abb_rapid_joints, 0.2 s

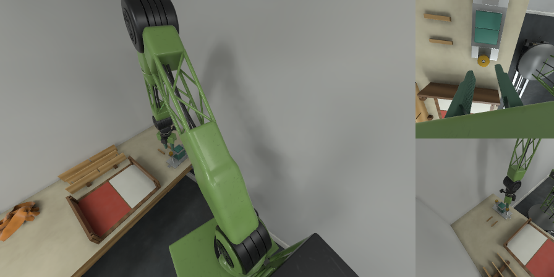R joints -4 40 125 -1 13 52, 714 50 165, 4 0 -100, -73 -69 -3, 39. Torso joints 816. Camera 12 154 882, 63 -36 -69, -50 -87 0
MoveAbsJ [-4.5,39.7,124.6,-1.0,13.2,52.1], vmax, fine, tool0;
g_MoveTo 38.9;
Set_torso [815.7];

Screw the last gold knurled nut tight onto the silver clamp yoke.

MoveAbsJ [-4.4,36.2,129.4,-2.2,4.1,53.4], vmax, fine, tool0;
